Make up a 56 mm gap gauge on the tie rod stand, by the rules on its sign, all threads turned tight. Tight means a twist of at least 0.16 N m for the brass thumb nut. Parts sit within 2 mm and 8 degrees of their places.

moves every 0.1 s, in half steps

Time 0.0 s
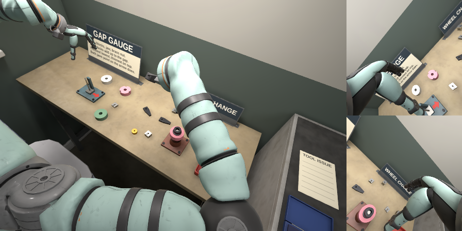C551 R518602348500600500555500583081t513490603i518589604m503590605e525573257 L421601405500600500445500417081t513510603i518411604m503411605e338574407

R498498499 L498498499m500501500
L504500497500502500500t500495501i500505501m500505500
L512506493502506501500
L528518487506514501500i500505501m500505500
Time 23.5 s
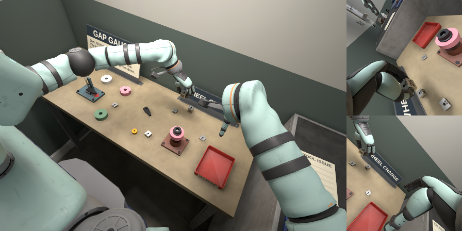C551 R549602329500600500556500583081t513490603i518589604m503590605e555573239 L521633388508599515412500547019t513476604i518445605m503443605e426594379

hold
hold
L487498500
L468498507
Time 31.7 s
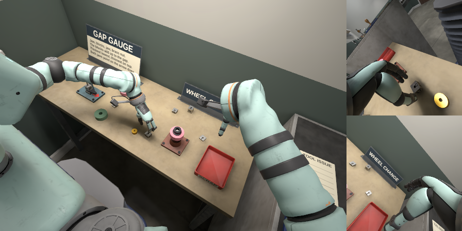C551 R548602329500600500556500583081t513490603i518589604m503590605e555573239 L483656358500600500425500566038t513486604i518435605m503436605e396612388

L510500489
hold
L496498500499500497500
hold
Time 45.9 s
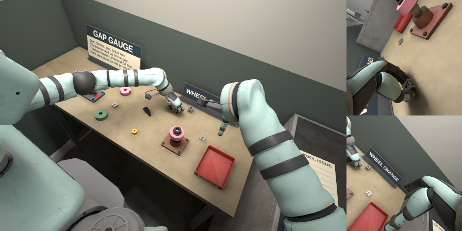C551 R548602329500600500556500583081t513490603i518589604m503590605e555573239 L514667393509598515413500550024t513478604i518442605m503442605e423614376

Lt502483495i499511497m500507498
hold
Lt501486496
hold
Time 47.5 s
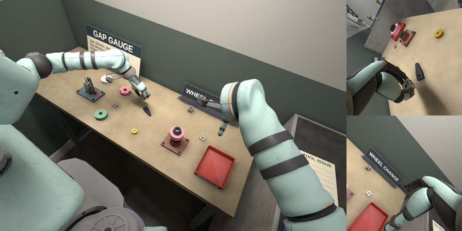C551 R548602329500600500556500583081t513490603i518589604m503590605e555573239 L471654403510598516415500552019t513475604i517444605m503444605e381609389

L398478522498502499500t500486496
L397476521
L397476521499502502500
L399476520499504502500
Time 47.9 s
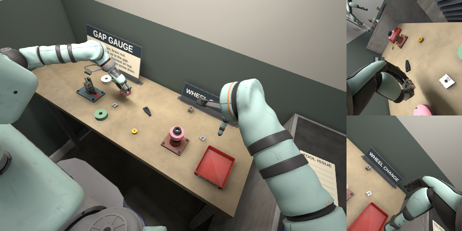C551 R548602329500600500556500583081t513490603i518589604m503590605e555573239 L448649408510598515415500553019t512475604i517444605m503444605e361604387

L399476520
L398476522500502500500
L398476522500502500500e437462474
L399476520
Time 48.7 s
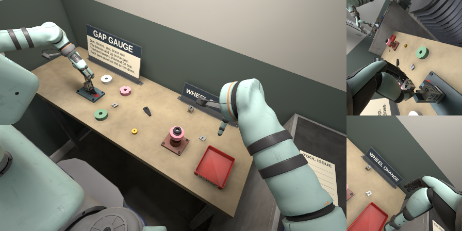C551 R548602329500600500556500583081t513490603i518589604m503590605e555573239 L407641417511598515417501556019t512475604i517444605m503444605e335589374

L463490507
L481494502
hold
hold
hold
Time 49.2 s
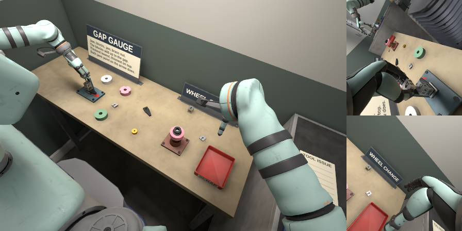C551 R548602329500600500556500583081t513490603i518589604m503590605e555573239 L404640418511598515417501556019t512475604i517444605m503444605e334587373

hold
hold
L502496496
hold
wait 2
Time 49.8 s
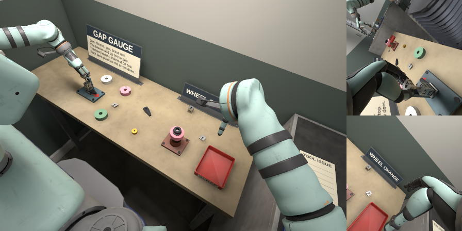C551 R548602329500600500556500583081t513490603i518589604m503590605e555573239 L404640418511598515417501556019t512475604i517444605m503444605e334587373

L500500496499502502500
L501506494
L502512496
L501518498
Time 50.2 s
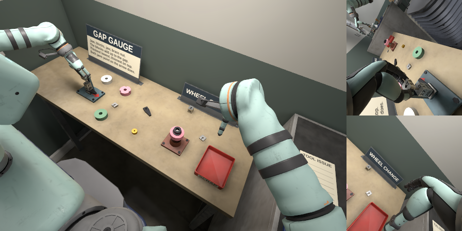C551 R548602329500600500556500583081t513490603i518589604m503590605e555573239 L405643417510598514417500556019t512476604i517444605m503444605e334588373

L499522497
L499524497
L499520497
L500512496t500489497i500507498m500505498
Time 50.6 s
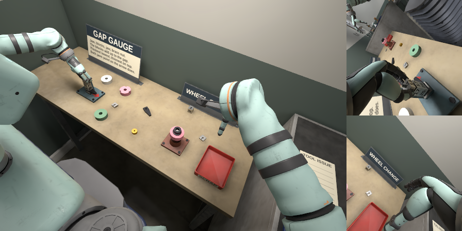C551 R548602329500600500556500583081t513490603i518589604m503590605e555573239 L404648417510598514417500556019t512476604i517444605m503444605e334591374

L499504497t500496499i500502499m500502499
Lt500501500i500499500m500499500
Lt500501500i500499500m500498500
Lt500502500i500498500m500498500
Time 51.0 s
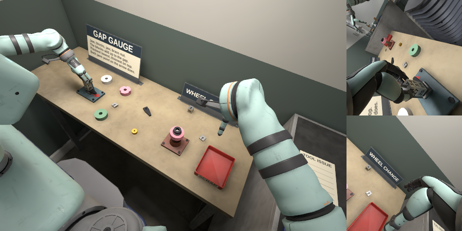C551 R548602329500600500556500583081t513490603i518589604m503590605e555573239 L404649417510598514417500556023t512478604i517442605m503442605e334592374

Lt500502500i500497500m500497500
Lt500506500i500495500m500495500
hold
Lt501505500
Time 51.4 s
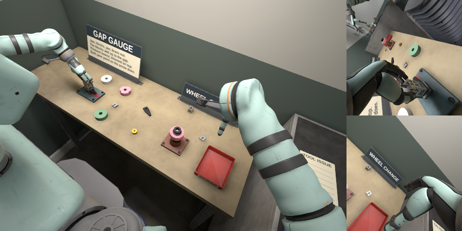C551 R548602329500600500556500583081t513490603i518589604m503590605e555573239 L404649417510598514417500556032t512482604i517438605m503438605e334592374

hold
hold
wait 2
L499486497
L502470496t500503500i501497500m501497500
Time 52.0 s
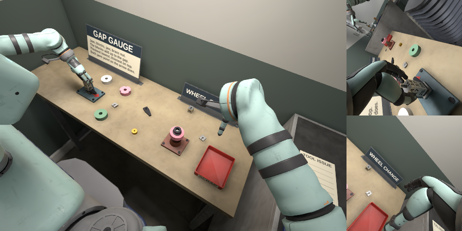C551 R548602329500600500556500583081t513490603i518589604m503590605e555573239 L404648417510598514417500556035t513484604i517437605m503437605e334591374

L515454492501502498500t500509500i501491500m501491500
L534448485501504498500t500514500i500486500m500486500
L560474478504508497500t500515500i500485500m500485500
L583504471505512494500m500490500e533528525
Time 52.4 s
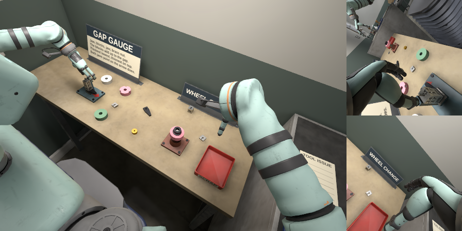C551 R548602329500600500556500583081t513490603i518589604m503590605e555573239 L412640414512598516420500559059t513496604i518424605m503424605e336590375

L591518468506512492500t500506500e542536529
L591522468506512492500i500499500e548540530
L592524466503510493500
L592522466505510494500
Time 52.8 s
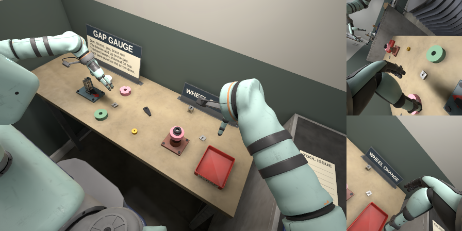C551 R548602329500600500556500583081t513490603i518589604m503590605e555573239 L433645408518597518425502566070t513502604i518419605m504420605e346598382

L592520466506512492500
L591520468506512492500
L591522468506510492500
L589524467506510492500
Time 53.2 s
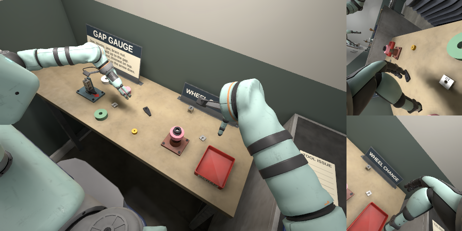C551 R548602329500600500556500583081t513490603i518589604m503590605e555573239 L454651401525595520431503573070t513502604i518420605m504420605e361608386

L591522468506512492500
L589522467506512492500
L583520471505510494500
L572516475505508494500
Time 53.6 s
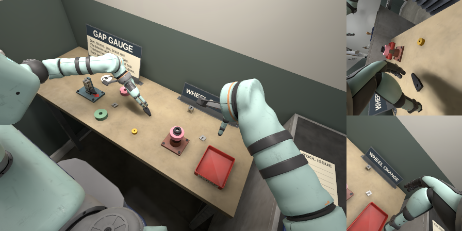C551 R548602329500600500556500583081t513490603i518589604m503590605e555573239 L474656395531593521438503579070t513502604i518420605m504420605e378615387

L552512480503506495500
L530506488502504496500
L512502494
hold
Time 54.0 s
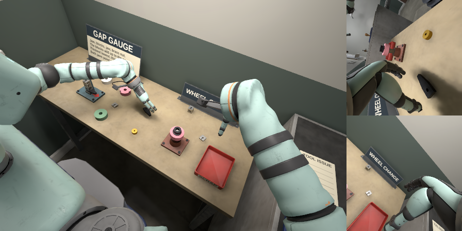C551 R548602329500600500556500583081t513490603i518589604m503590605e555573239 L483658392534591521441503581070t513502604i518420605m504420605e385618387

hold
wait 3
L497496501
hold
L496498500
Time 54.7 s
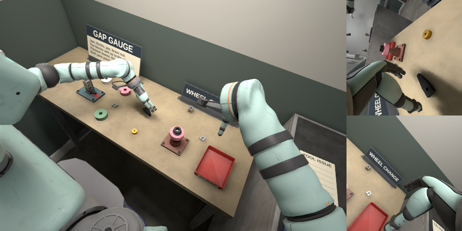C551 R548602329500600500556500583081t513490603i518589604m503590605e555573239 L483658392535591521441504581070t513502604i518420605m504420605e385618387

hold
L498496499
hold
L497502496
L494512495
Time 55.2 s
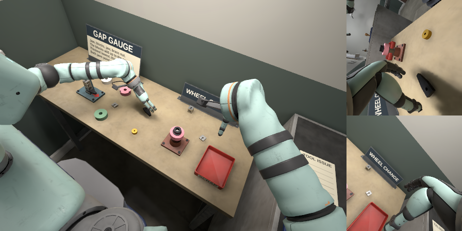C551 R548602329500600500556500583081t513490603i518589604m503590605e555573239 L482659392535591521441504581070t513502604i518420605m504420605e385618386

L491524496
L491534496
L494534495
L497524496
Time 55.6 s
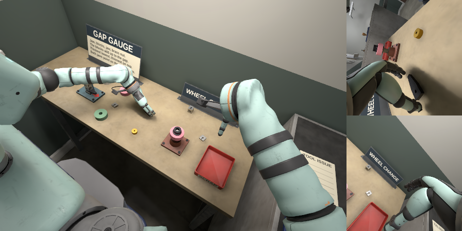C551 R548602329500600500556500583081t513490603i518589604m503590605e555573239 L481666391535591521441504581070t513502604i518420605m504420605e384622385

L498510499
L496502498
hold
hold
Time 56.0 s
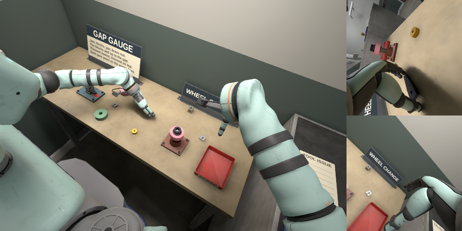C551 R548602329500600500556500583081t513490603i518589604m503590605e555573239 L481668391535591521441504581070t513502604i518420605m504420605e384623384

Lt500494500i500506500m500505500
hold
Lt500494500i500506500m500505500
Lt500494500i500506500m500505500
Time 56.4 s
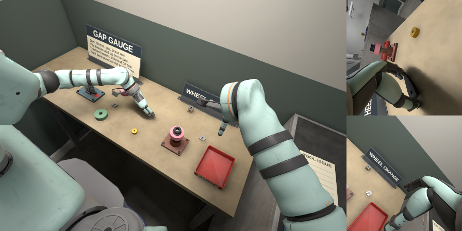C551 R548602329500600500556500583081t513490603i518589604m503590605e555573239 L481668391535591521441504581059t513497604i518426605m504425605e384623384

Lt500495500m500505500
Li500503500m500501500
Lt501492500i500505500m500501500
Lt501487500i500509500m500502500
Lt501486500
Lt501485499i499512499m500504499
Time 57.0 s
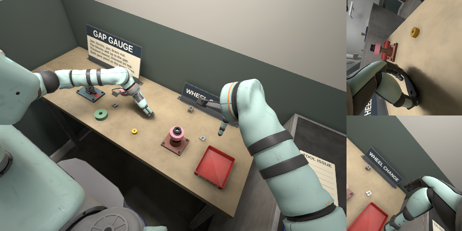C551 R548602329500600500556500583081t513490603i518589604m503590605e555573239 L481668391535591521441504581052t512493605i518427605m504429605e384623384

hold
Lt501487499
Lt501489499i500510500
L498490499t501492500i500509500m500499501
L497478501t501494500i500508500
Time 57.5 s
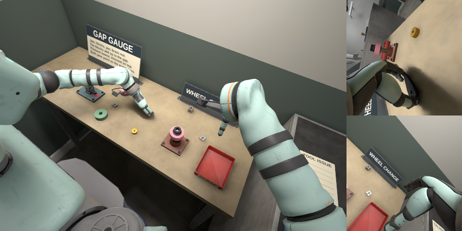C551 R548602329500600500556500583081t513490603i518589604m503590605e555573239 L481667391534591521441503581051t512492605i518427605m504431605e384623384

L480468506500496500500t501495500i499507500m500498501e480478508
L449462513500490500500t501494500m500499500e449472509
L425460522501486498500t501490500i499510500m500501500e427472505
L412460526500484500500t501487499i500512499m500502499
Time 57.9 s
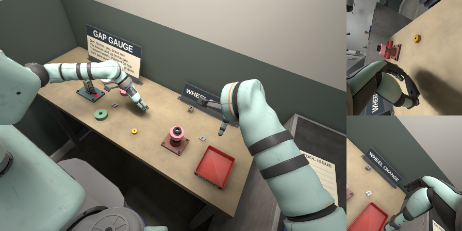C551 R548602329500600500556500583081t513490603i518589604m503590605e555573239 L471660394533591524436503576052t513493605i518427605m504430605e373617386

L408460529500484500500t501486498i500513499
L406460530500484500500
L406460530500482500500t501488499i499511500
L408460529500482500500t501491500i499509500m500499501
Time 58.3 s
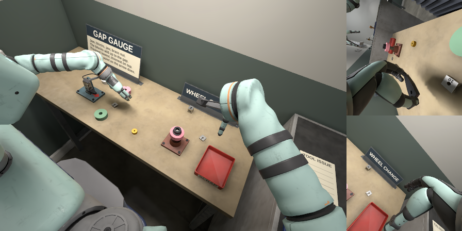C551 R548602329500600500556500583081t513490603i518589604m503590605e555573239 L450651401530591529426503567050t512492604i518427605m504432604e353608383

L408460529498484499500t501494500i499507500m500498501
L407460531498484499500t501496500i499506500m500498500
L407462531500482500500t501496500m500498500
L407466528499482502500t501495500
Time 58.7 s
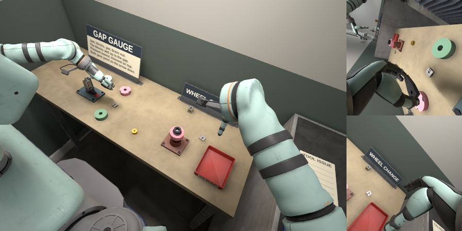C551 R548602329500600500556500583081t513490603i518589604m503590605e555573239 L430643408527591532418504557053t513493604i517427605m504430605e337597375

L409472527499484502500t500491500i500509500m500501500
L415480528500484500500t500487499i500511499e462442464
L430490522500488500500t500485499i500512499m500503499e474452470
L451496514502492501500t501486499m500502500
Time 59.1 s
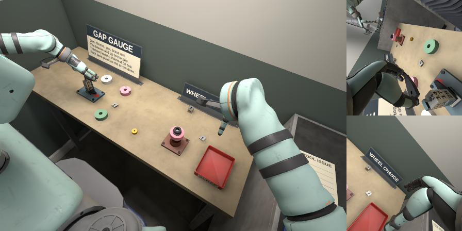C551 R548602329500600500556500583081t513490603i518589604m503590605e555573239 L412639415523591534412504547051t512493604i518427605m504431605e328584367

L474500508t501489500i500510500m500501500
L492496503500498500500t501491500i500508500m500499501
Lt501494500i499507500m500498500
Lt501495500i499506500m500498500
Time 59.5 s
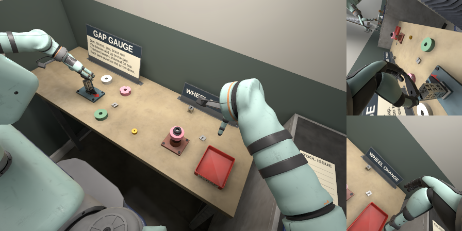C551 R548602329500600500556500583081t513490603i518589604m503590605e555573239 L408640416522591535411504545051t512493605i518427605m504431605e327582366

Lt501494500i499507500
Lt501490500i500510500m500501500
L499496497t501486499i500512500m500502500
L500496496t501485499
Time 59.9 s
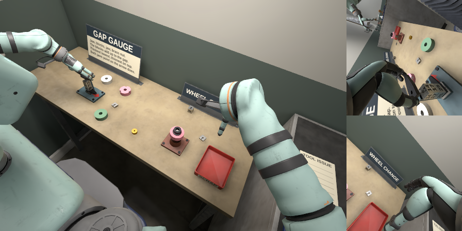C551 R548602329500600500556500583081t513490603i518589604m503590605e555573239 L408640416522591535411504545051t513493605i518427605m504431605e327582366

Li499513499
hold
Lt501488499i499511499
Lt501489499
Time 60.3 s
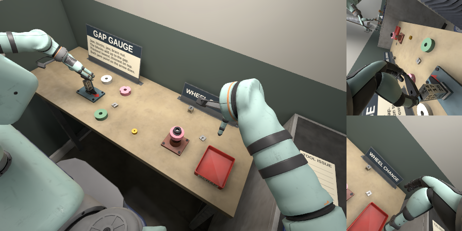C551 R548602329500600500556500583081t513490603i518589604m503590605e555573239 L409640416522591535411504545050t513492605i518427605m504432605e327582366

Lt501491500i499509500m500499500
L499504497t501492500i499508500
L497510496500502500500t501494500m500498500
L497514496t501492500i500510500m500499500
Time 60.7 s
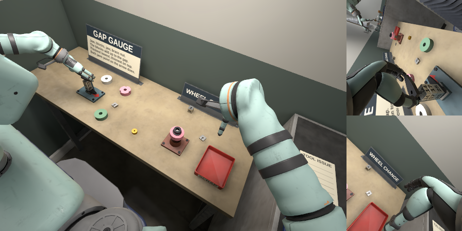C551 R548602329500600500556500583081t513490603i518589604m503590605e555573239 L408642416522591535411504546052t513493605i517427605m504430605e327583366

L499514497t501487499i500513499m500501500
L500514500500494500500t501485498
L500512500500488500500t500489499i500509500
Lt500497500i500503500m500499500
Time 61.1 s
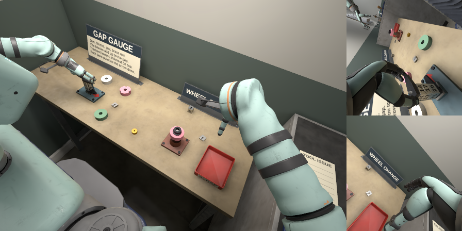C551 R548602329500600500556500583081t513490603i518589604m503590605e555573239 L408645416520591536409504541051t513492605i518427605m504432605e327585366

Lt500501500i499500500
Lt500502500i499499500m500497500
Lt500502500i500498500m500497500
Lt500503500i500498500m500496500
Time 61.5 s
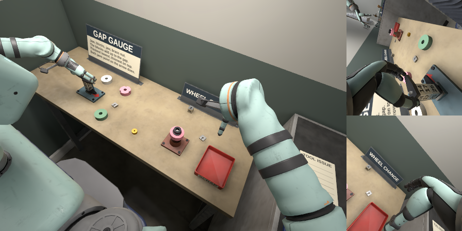C551 R548602329500600500556500583081t513490603i518589604m503590605e555573239 L408645416520591536409504541056t513495605i518425605m504429605e327585366

Lt500506500i500495500m500493500
L499498497500498500500t500505500i500496500m500493500
hold
hold
hold
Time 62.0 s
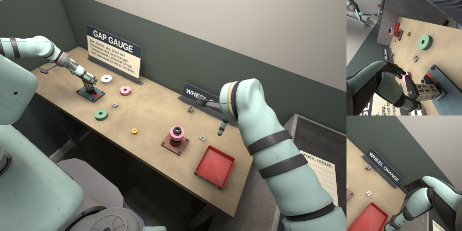C551 R548602329500600500556500583081t513490603i518589604m503590605e555573239 L408645416520591536409504540067t513500605i518421605m504421605e327585366

hold
L499484497
L503472495t500498500i500502500m500503500
L516468481497494501500t500492500i500508500m500509500
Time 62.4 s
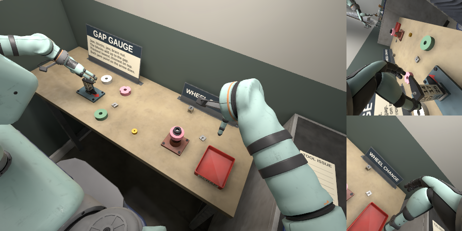C551 R548602329500600500556500583081t513490603i518589604m503590605e555573239 L409642415520591536408504540065t513499605i518422605m504423605e327583366

L533470467493486501500t500488500i500511500m500512500
L553486450489478499500t500489500i500511500m500511500
L568504437487472500500t500496500i500504500m500505500
L573510431487470500500t500497500i500504500m500503500
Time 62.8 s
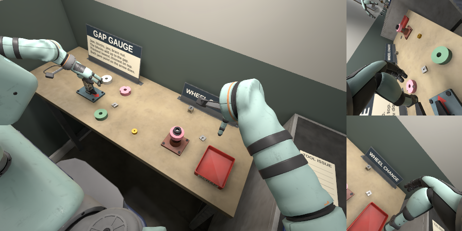C551 R548602329500600500556500583081t513490603i518589604m503590605e555573239 L422641404513594531403506522043t513489605i518433605m504434605e329581368

L576510430485470499500t500501500i500501500m499500500
L575512432485470499500t500496500i500504500m500502500
L572512433485468499500t500499500i500502500m500501500
L572512433485468499500t500497500i500502500
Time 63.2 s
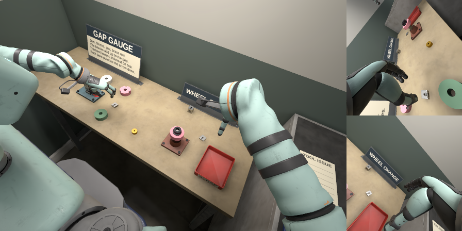C551 R548602329500600500556500583081t513490603i518589604m503590605e555573239 L438644388506597522400507499039t513487605i518435606m503435605e337593376

L574512434485468499500t500492499i500505499m500503500
L575510432485468499500t500499500i500500499m500500501
L573512431485468499500i500499500m500499500
L571514432487470500500m500499500
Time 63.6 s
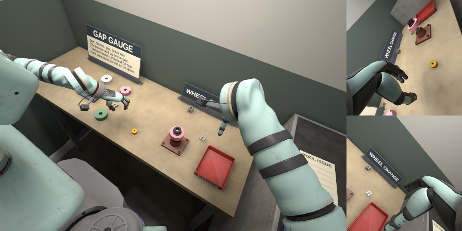C551 R548602329500600500556500583081t513490603i518589604m503590605e555573239 L455648373502599512403505474037t513485605i518436605m503436606e358609385

L569518435486470502500
L561528443484470501500
L549536453487474500500
L531532468492482498500
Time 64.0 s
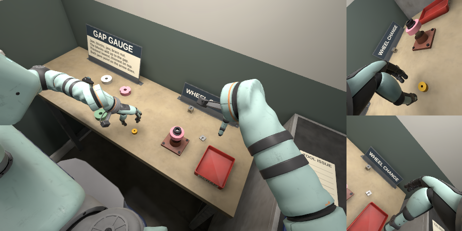C551 R548602329500600500556500583081t513490603i518589604m503590605e555573239 L468655361499600502411500455038t513486605i518436605m503436605e380620385

L516520481495488497500
L504508491
hold
hold
L497498501
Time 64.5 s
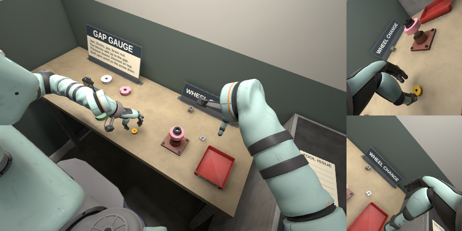C551 R548602329500600500556500583081t513490603i518589604m503590605e555573239 L469657360500600500413500452038t513486605i518436605m503436605e383623384

L497500501
L497508501
L497520501
L497534501
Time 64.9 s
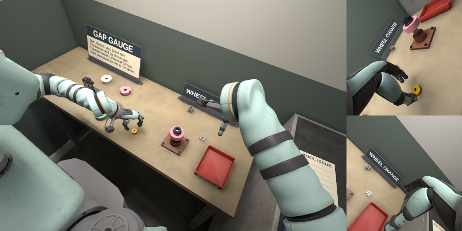C551 R548602329500600500556500583081t513490603i518589604m503590605e555573239 L469660360500600500412500452038t513486605i518436605m503436605e382625383

L497540501
L498532499500500500500
L496520498
L498508499
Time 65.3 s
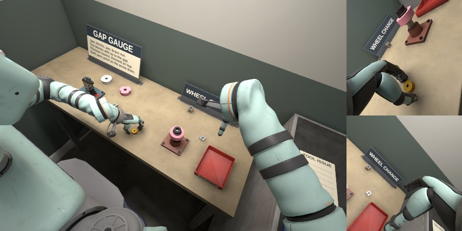C551 R548602329500600500556500583081t513490603i518589604m503590605e555573239 L469667360500600500412500452038t513486605i518436605m503436605e381629381

L498500499
hold
Lt500496500i500503500m500503500
Lt500491500i500508500m500509500
Lt500487500i500512500m500512500
